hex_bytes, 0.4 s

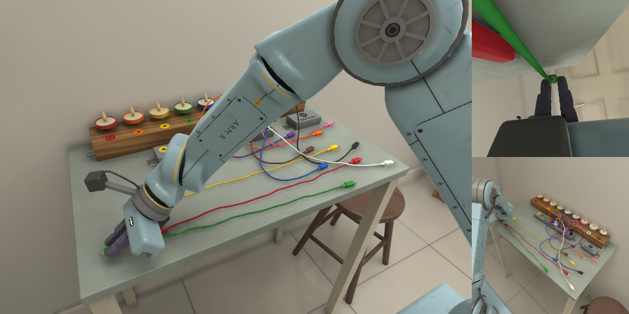R -198 419 314, -68 67 -30, 41 1 -91, 11. Base. Camera 1244, 1 60 80, 100 -2 0

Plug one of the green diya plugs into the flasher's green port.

6736DB5597DCB146ACFFF800800800
